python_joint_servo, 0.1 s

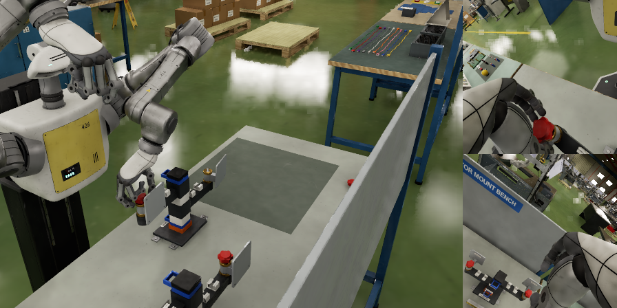R joints 128 71 -66 86 99 -106 47, 563 -279 624, 0 -1 -100, 100 0 0, 22, tips 15 24 122, 17 78 123, 7 47 80, -11 43 71. L joints 127 42 -96 116 142 -44 -36, 441 -69 235, 7 16 -98, 40 90 17, 45, tips 14 -20 134, 26 -81 135, 6 -81 135, -11 -44 71. Torso joints 618. Base. Camera 1158 -796 940, -44 75 -50, 86 51 1
right.servo_j([2.226, 1.232, -1.145, 1.508, 1.735, -1.848, 0.814])
right.gripper.move(0.022)
right.move_thumb(0.015, 0.024, 0.122)
right.move_index(0.017, 0.078, 0.123)
right.move_middle(0.007, 0.047, 0.080)
right.move_ring(-0.011, 0.043, 0.071)
left.servo_j([2.217, 0.730, -1.682, 2.019, 2.478, -0.772, -0.634])
left.gripper.move(0.045)
left.move_thumb(0.014, -0.020, 0.134)
left.move_index(0.026, -0.081, 0.135)
left.move_middle(0.006, -0.081, 0.135)
left.move_ring(-0.011, -0.044, 0.071)
torso.move(0.618)
base.move(0.000, 0.000, 0.000)

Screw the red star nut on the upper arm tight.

right.move_thumb(0.016, 0.024, 0.122)
right.move_ring(-0.011, 0.043, 0.070)
left.servo_j([2.209, 0.729, -1.673, 2.011, 2.478, -0.787, -0.647])
left.gripper.move(0.037)
left.move_thumb(0.014, -0.024, 0.134)
left.move_index(0.026, -0.077, 0.135)
left.move_middle(0.006, -0.076, 0.135)
left.move_ring(-0.011, -0.043, 0.070)
